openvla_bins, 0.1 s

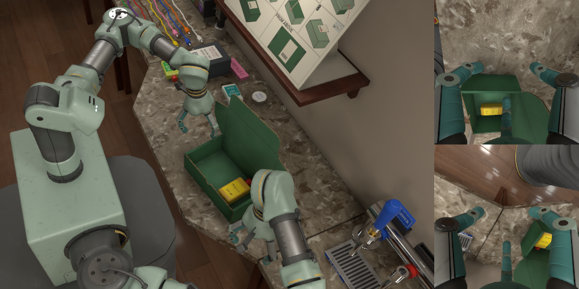R 98 240 1022, -6 63 78, -41 -73 55, 87, tips 0 -52 147, 45 26 147, -44 26 147. L -50 -61 1311, 5 61 79, 28 -77 57, 90, tips 0 53 147, 46 -27 147, -45 -27 146. Base. Camera 1075, 7 -63 -77

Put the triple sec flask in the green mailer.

128 128 128 128 128 128 157 128 128 128 128 128 128 128 128 128 126 124 143 129 137 138 161 128 128 128 128 128 128 128 128 128 128 128 128
